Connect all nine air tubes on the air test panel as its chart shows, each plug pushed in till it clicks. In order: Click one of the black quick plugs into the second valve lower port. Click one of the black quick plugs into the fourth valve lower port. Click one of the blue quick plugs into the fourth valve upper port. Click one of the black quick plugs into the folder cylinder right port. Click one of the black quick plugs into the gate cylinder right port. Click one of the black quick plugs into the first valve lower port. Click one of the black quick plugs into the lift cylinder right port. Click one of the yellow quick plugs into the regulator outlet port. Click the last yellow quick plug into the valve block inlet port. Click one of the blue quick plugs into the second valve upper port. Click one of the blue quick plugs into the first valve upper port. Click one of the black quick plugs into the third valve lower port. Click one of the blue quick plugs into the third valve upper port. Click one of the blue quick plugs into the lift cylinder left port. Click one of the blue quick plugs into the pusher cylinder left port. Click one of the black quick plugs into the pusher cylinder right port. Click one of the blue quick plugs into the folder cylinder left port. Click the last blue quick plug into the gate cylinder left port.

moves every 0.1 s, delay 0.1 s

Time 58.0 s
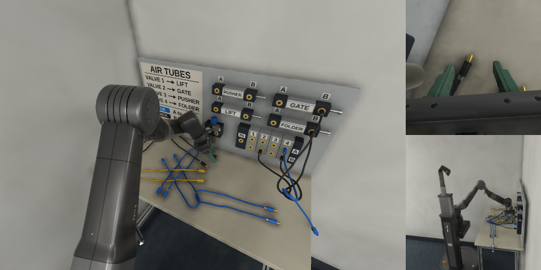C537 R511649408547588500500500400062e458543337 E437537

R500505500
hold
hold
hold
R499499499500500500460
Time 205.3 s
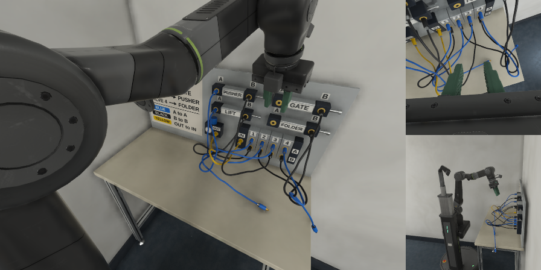C537 R546553354523594527575501433033e462512280 E437537

R525511444497515503500
R527516446497517504500
R530521450497518504500
R532526455497519505500
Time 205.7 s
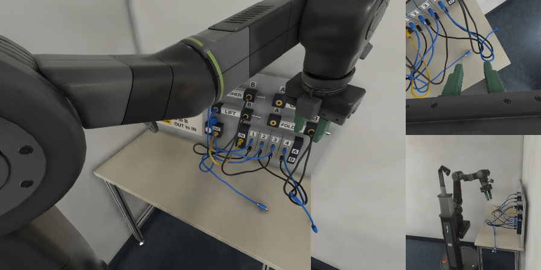C537 R558558330523596518557501418033e463511275 E437537

R534530459497520505500
R535534463498520506500
R535537468499521506500
R535539473499521506500
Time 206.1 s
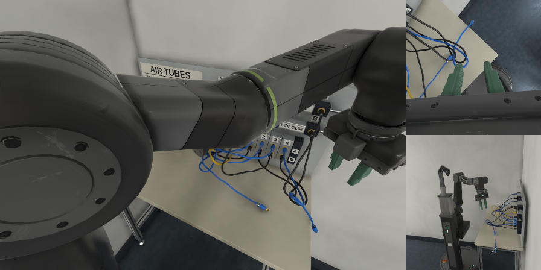C537 R573572313518598509530503405033e473513276 E437537

R534541477499521507500
R534544480500520507500
R532547485501519508500
R529549491502518509500
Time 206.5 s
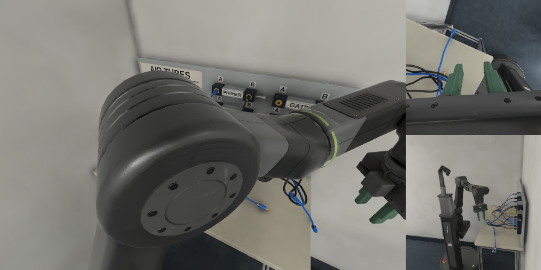C537 R588591304509600504500504400033e490521280 E437537

R526551498503517510500
R523553505504515511500
R519553513504513511500
R514553519505510512500
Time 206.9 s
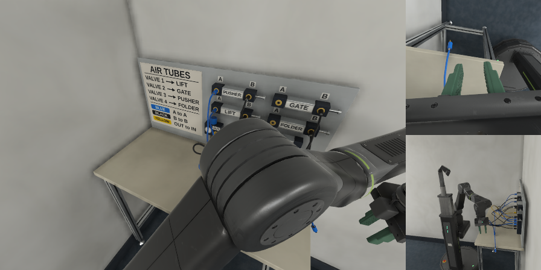C537 R599614304494599508475506403033e510534283 E437537

R511553524506508512500
R509552527507507512500
R506549529507506512500
R503545529507505511500
